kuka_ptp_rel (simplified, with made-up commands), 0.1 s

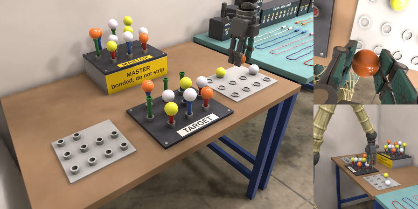R joints 164 17 -7 127 -25 -37 26, 553 -351 143, 0 0 -100, -29 -96 1, 40. Torso joints 509. Camera 257 476 514, 54 -63 -56, -78 -63 -4

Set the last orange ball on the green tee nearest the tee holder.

PTP_REL {A1 -0.93, A2 -1.38, A3 2.33, A4 -0.72, A5 1.31, A6 -0.21, A7 1.35}
GRIP(31.6)
